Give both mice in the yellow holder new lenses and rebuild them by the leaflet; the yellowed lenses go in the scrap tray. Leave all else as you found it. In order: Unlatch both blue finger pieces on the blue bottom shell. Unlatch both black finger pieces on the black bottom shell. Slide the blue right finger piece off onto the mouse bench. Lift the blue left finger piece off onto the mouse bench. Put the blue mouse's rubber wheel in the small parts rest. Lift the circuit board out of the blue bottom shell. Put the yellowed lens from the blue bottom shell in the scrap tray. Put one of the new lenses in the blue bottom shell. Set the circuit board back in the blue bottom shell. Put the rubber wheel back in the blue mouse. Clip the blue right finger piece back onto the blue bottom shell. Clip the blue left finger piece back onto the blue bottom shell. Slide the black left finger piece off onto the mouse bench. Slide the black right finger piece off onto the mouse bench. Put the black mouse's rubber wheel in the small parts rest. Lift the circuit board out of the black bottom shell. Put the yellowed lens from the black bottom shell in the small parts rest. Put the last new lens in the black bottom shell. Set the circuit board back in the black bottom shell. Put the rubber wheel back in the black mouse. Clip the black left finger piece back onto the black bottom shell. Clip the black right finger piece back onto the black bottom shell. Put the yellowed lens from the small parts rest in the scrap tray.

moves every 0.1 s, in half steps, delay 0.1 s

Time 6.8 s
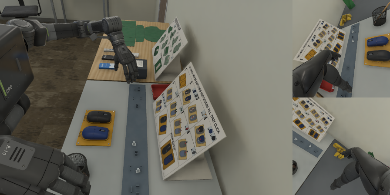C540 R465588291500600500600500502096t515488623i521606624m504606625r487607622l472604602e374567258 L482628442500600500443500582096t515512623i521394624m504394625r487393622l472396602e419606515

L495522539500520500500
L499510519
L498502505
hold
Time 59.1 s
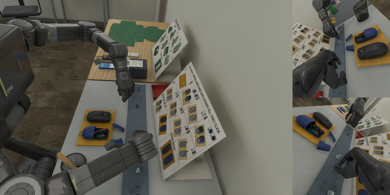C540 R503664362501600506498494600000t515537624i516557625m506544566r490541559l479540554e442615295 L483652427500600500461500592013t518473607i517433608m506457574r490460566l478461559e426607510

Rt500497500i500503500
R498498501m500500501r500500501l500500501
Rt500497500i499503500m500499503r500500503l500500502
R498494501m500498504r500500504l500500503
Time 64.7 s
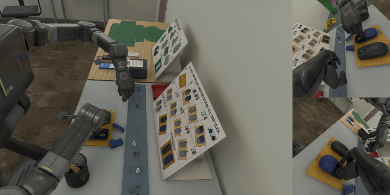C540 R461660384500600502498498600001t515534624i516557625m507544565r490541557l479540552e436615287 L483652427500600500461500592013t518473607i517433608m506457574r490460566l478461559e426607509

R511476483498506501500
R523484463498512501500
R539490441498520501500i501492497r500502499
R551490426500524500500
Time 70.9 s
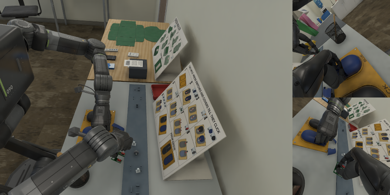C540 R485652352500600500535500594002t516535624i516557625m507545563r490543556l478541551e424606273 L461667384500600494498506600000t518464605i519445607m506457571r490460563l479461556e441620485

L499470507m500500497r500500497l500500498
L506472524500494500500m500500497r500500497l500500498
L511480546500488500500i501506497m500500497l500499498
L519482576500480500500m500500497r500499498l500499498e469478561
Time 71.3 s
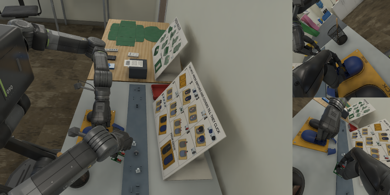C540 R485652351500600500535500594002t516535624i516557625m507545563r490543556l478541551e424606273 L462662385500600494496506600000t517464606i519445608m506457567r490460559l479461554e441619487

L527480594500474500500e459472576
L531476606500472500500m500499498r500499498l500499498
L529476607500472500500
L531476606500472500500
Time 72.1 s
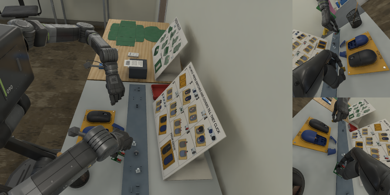C540 R485652352500600500535500594002t516535624i516557625m507545563r490543556l478541551e424606273 L474654425502600494459506591000t517463606i520445608m506455563r490457556l478458551e418608515

L545482598500470500500
L562490585502470499500e481482515
L578500572502468499500e503490501
Rt499508498 L592506555502468499500e523498488
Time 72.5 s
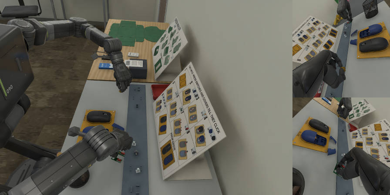C540 R484652352500600500535500594002t516535624i516557625m507545563r490543556l478541551e424606273 L482651442503600494443507582000t517463606i520445608m506455563r490457556l478458551e413605519

L599512543500470500500
L603512536500470500500
L603512536502470499500
L603512536501470497500
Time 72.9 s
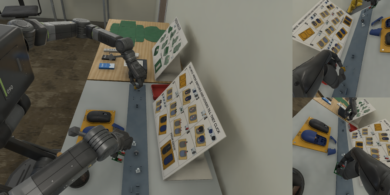C540 R485652352500600500535500594002t514535624i516557625m507545563r490543556l478541551e425606273 L504654453503600495426506567000t518463606i520445608m506455563r490457556l478458551e421607514

L603514536501470497500
L603514536501470497500
Rt502508497 L600514536502470499500e556500443
L586514530502474499500
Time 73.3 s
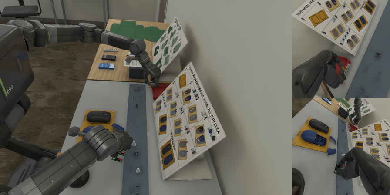C540 R485652352500600500535500594002t514535624i516557625m507545563r490543556l478541551e424606273 L522657460504600496415506552000t518463606i520445608m506455563r490457556l478458551e429608507

L564514523501480497500
L535510511
L511502503501496497500
hold
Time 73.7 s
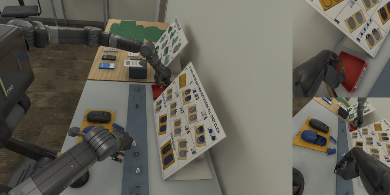C540 R485652352500600500535500594002t515535624i516557625m507545563r490543556l478541551e424606273 L536660465505600497409506540000t518463606i520445608m506455563r490457556l478458551e437609498

L497496499
hold
L499506498
L500520500
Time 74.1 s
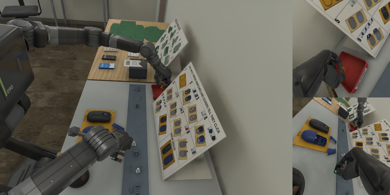C540 R484652352500600500535500594002t515535624i516557625m507545563r490543556l478541551e424606273 L536660465506600497408506540000t518463606i520445608m506455563r490457556l478458551e437609498

L498530501
L498532501
L497528499
L497522499
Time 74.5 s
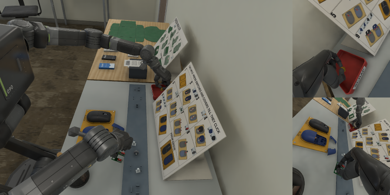C540 R485652352500600500535500594002t515535624i516557625m507545563r490543556l478541551e424606273 L536665465505600497408506540000t518463606i520445608m506455563r490457556l478458551e437611497

L497514499
hold
hold
hold
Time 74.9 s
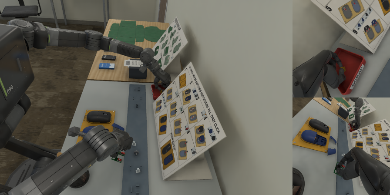C540 R485652352500600500535500594002t515535624i516557625m507545563r490543556l478541551e424606273 L536668465506600497408506540000t518463606i520445608m506455563r490457556l478458551e437613496

hold
hold
hold
L499498498
hold
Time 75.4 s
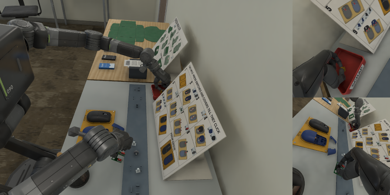C540 R485652352500600500535500594002t515535624i516557625m507545563r490543556l478541551e424606273 L536668465506600497408506540000t518463606i520445608m506455563r490457556l478458551e437613496

Rt502508498 L497498499
hold
hold
Lt501497499i500503498
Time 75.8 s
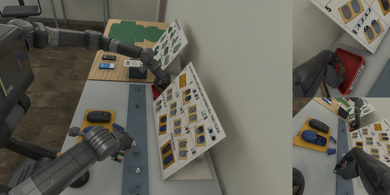C540 R485652352500600500535500594002t515534624i516557625m507545563r490543556l478541551e424606273 L536668465506600497408506540000t518463606i520445608m506455563r490457556l478458551e437613496

Lt499500500i500501500
Lt500501500i500499500
Lt500502500i500498500
Lt500503500i500497500
Lt500504501i500497500
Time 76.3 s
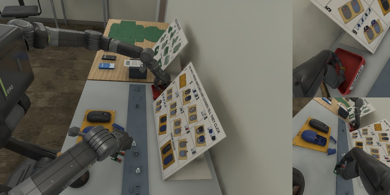C540 R485652352500600500535500594002t515534624i516557625m507545563r490543556l478541551e424606273 L536668465506600497408506540001t517465606i519443608m506455563r490457556l478458551e437613496

Lt500503500i499495500m500501502r500501502l500501501
Lt500501500i499497500m500501506r500501504l500502503
Lm500502507l501502506
Lm500501507r500501506l500501504
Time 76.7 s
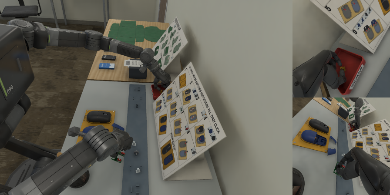C540 R485652352500600500535500594002t515534624i516557625m507545563r490543556l478541551e424606273 L536669465506600497408506540006t517468606i519439608m506456565r490458558l478459552e437613496

R497498490 L497494499m500500505l500500502
R499498473 L497490499m500500504r500501505l500500502
R499498460 L498484501i499500500r500500502
R499498455 L500476500m500500501r500500502
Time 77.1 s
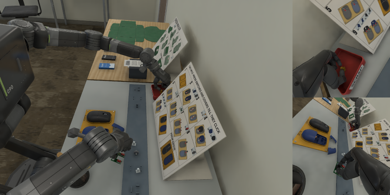C540 R485652350500600500535500594002t515534624i516557625m507545563r490543556l478541551e423606272 L536668465505600497408506540005t517468606i519439608m506457573r490459564l478460557e437613496

R498498467 L500470500l501500501
R498498483 L497468499
L498466501
L498462501l500501501
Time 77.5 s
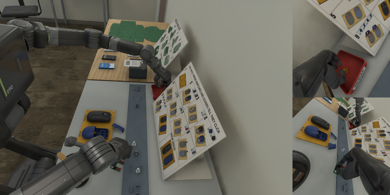C540 R485652343500600500535500594002t515534624i516557625m507545563r490543556l478541551e420605270 L536662465506600497408506540005t517468606i518439608m506457574r490459566l479460559e437610498

L485466501500498500500e491480518
L462480500500494500500
L432492500500490500500
L407498499500486500500
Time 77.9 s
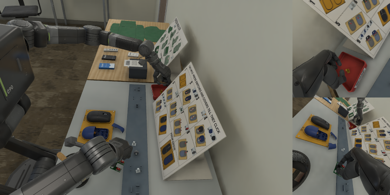C540 R485652343500600500535500594002t515534624i516557625m507545563r490543556l478541551e420605270 L533657465506600497408506538005t517468606i518439608m506457574r490460566l478461559e435607501

L394498499500486500500
L390498497500484500500
L394500483498484501500
L404502460499484503500
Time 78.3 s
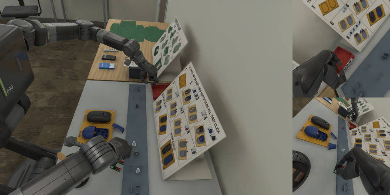C540 R485652343500600500535500594002t515534624i516557625m507545563r490543556l478541551e420605270 L511657464507600498404507527005t517468606i518439608m506457574r490460566l478461559e418606516

L431502432499486503500e495504503
L462502409501488502500e531512477
L485502393500492500500e555520455
R499498498 L498504388500494500500
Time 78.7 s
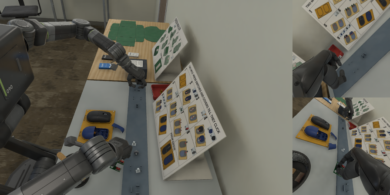C540 R485652343500600500535500594002t515534624i516557625m507545563r490543556l478541551e420606270 L499658450506600499402506518005t517468606i518439608m506457574r490460566l478461559e421609513

L501502389500494500500
L499504390500494500500
L499502390500494500500
L499504390500494500500e561518414
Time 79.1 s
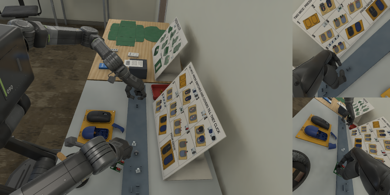C540 R485652343500600500535500594002t515534624i516557625m507545563r490543556l478541551e420605270 L500659431506600499401507515005t517468606i518439608m506457574r490460566l478461559e430613503

L501502391500492500500e558514409
L501502394500492500500e552512405
L500502392500494500500e546514402
L498504393500494500500e539512398
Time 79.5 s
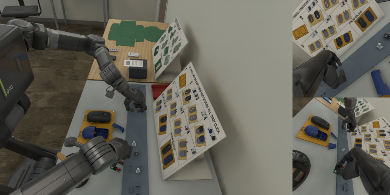C540 R485652343500600500535500594002t515534624i516557625m507545563r490543556l478541551e420605270 L500660409506600499401506510005t517468606i518439608m506457574r490460566l478461559e442617486

L500504392500494500500e533510395
L500502392499494498500e527506393
L499502403499494498500
L498506422499494498500
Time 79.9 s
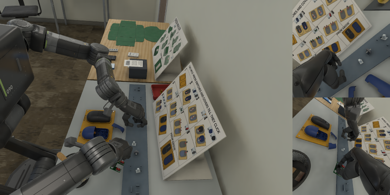C540 R485652343500600500535500594002t515534624i516557625m507545563r490543556l478541551e420605270 L501661387506600499400506506005t517468606i518439608m506457574r490460566l478461559e449618465

L498506449
L500504478
L498500496500500500500
hold
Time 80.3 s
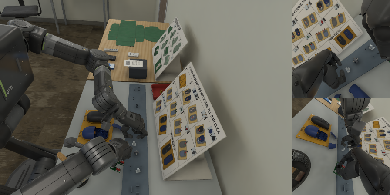C540 R485652343500600500535500594002t515534624i516557625m507545563r490543556l478541551e420605270 L501662376506600499400506503005t517468606i518439608m506457574r490460566l478461559e450619454

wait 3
L499498503
hold
hold
L499508498500504500500
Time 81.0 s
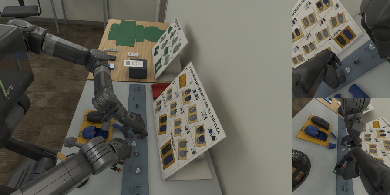C540 R485652343500600500535500594002t515534624i516557625m507545563r490543556l478541551e420605270 L501663376506600499400506503005t517468606i518439608m506457574r490460566l478461559e450620454

L496516493500510500500
L496520493500510500500
L498516496
L500516500
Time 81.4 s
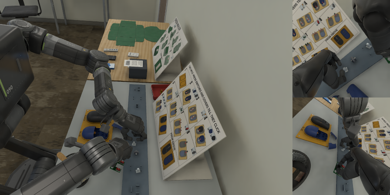C540 R485652343500600500535500594002t515534624i516557625m507545563r490543556l478541551e420605270 L501665375506600499400506508005t517468606i518439608m506457574r490460566l478461559e450621454

L498514501
L498508501
hold
hold
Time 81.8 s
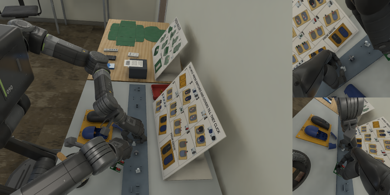C540 R485652343500600500535500594002t515534624i516557625m507545563r490543556l478541551e420605270 L501669374506600499401506508005t517468606i518439608m506457574r490460566l478461559e449622453

hold
Rt501509497i502490496 Lt500495500i501505500
Rt501510497i502489496
Li501506500
Rt501511497 Li500506500
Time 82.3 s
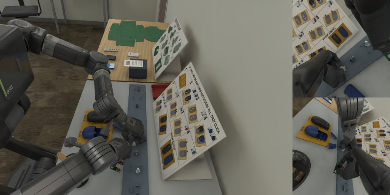C540 R485652343500600500535500594002t515534624i516557625m507545563r490543556l478541551e420605270 L501669374506600499401506508000t517464607i519443609m506457574r490460566l478461559e449622453

Lt500502499i500502498
Lt501499498i501503497m500500499r500500498l501500499
Lt501496496i501504496m500500497r500500497l501499497
Lt501495497
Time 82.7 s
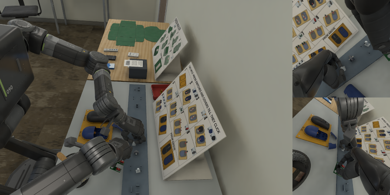C540 R485652343500600500535500594001t515534624i516557625m507545563r490543556l478541551e420605270 L501668374506600499401506508000t518465606i519445607m506457573r490460565l479461559e449622453

R508498503 L498496501t501494498i501505498m500500497r500500497l501500497
R522498502 L498490501m500500497r500500497l501500498
R533496503 L498484501t500495498m500500497l500500498
R535496502 L499478503t500495498i500506497m500500497r500500497l500500498
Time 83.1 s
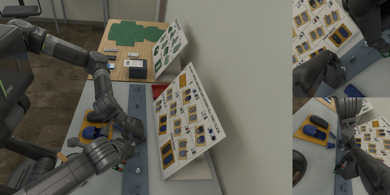C540 R488652343500600500535500594001t515534624i516557625m507545563r490543556l478541551e421606271 L501668374506600499401506508000t518464606i519445608m507457569r490460561l479461555e449622453

R526496502 L495480503500504500500t500494498m500500497l500500498
R513496502 L488486504500510500500e503488514
L480492506500520500500i501506497m500500497r500499497l500499498
L472492510500528500500
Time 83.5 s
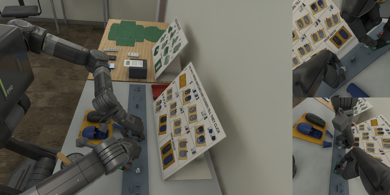C540 R492652343500600500535500594001t515534624i516557625m507545563r490543556l478541551e425606273 L499665375506600499401506515000t517464606i519445608m507457565r490460558l479460553e450620456

R498498501 L465494511500536500500
L464494512500538500500m500499499r500499499l500499499
L464494512500540500500
L463494511500540500500
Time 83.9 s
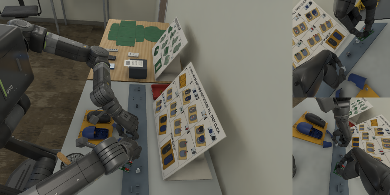C540 R492652343500600500535500594001t515534624i516557625m507545563r490543556l478541551e425606273 L493664376506600498407506536000t517464606i519445608m507456564r490458556l478459551e449620463

L463494511500540500500m500499499r499498499e494488544
L463494511498540501500e495484541
L464492512498538501500
L464492512498538501500
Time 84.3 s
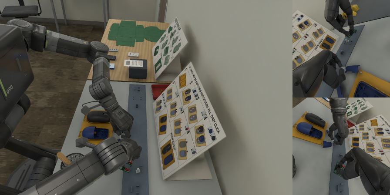C540 R492652343500600500535500594001t515534624i516557625m507545563r490543556l478541551e425606273 L485663378505600496422506562000t517464606i519445608m507455563r490457556l478459551e447617473

L464492512500540500500
L463494511500540500500
L463494511500540500500
L463494511498540501500
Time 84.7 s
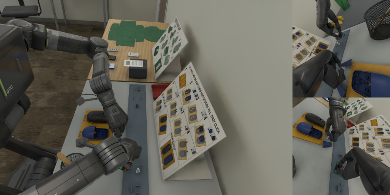C540 R492652343500600500535500594001t515534624i516557625m507545563r490543556l478541551e425606273 L479662380504600495439506579000t517464606i519445608m507455563r490457556l478459551e446615478

L464492512498538501500
L463492511500538500500
L461494511500540500500
L463494511500540500500e498480514
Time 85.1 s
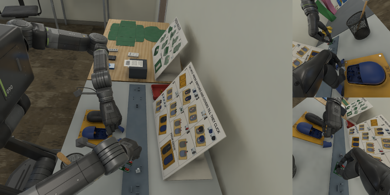C540 R492652343500600500535500594001t515534624i516557625m507545563r490543556l478541551e425606273 L472661382503600494462506592000t517464606i519445608m507455563r490457556l478459551e445612483

L464494512501540502500e500482513
L465492511501538502500e500486509
L467500510498534501500e498498505
L474508507498526501500
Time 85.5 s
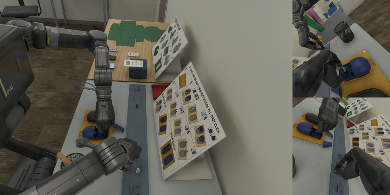C540 R492652343500600500535500594001t515534624i516557625m507545563r490543556l478541551e425607273 L465660383501600494488506599000t517464606i519445608m507455563r490457556l478459551e445609486

L482514505500516500500
L493508504
hold
hold
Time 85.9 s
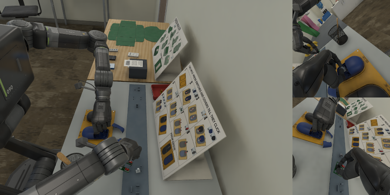C540 R492652343500600500535500594001t515534624i516557625m507545563r490543556l478541551e425607273 L462663384500600494498506600000t517464606i519445608m507455562r490457556l478459551e444610486

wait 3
R497498504
R498498505
Rt502512496i501491497
hold
R498496501
